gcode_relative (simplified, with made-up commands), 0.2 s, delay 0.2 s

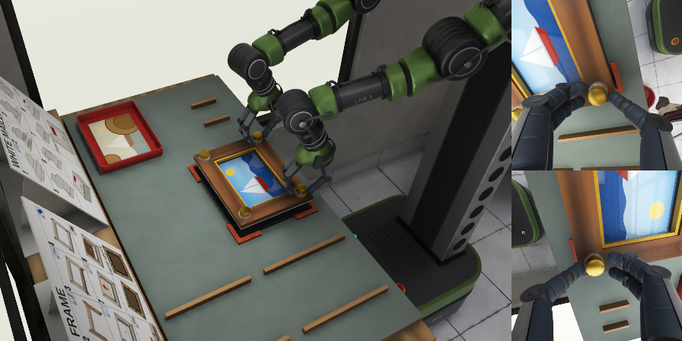R 621 -150 958, 15 0 -99, 99 -4 15, 31, tips 0 -25 145, 12 23 147, -12 23 147. L 619 68 959, 14 -6 -99, -89 42 -15, 31, tips 0 25 145, 12 -23 147, -12 -23 147. Base. Camera 1182 752 1886, -37 -60 -71, -87 49 5

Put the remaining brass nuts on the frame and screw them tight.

T1 G91 G1 X0.1 Y0.1 Z0.3 A0.1 B0.3 C25.7 S31.1
T2 G91 G1 X0.2 Y-0.9 Z0.3 A-0.1 B-0.1 C25.5 S31.6
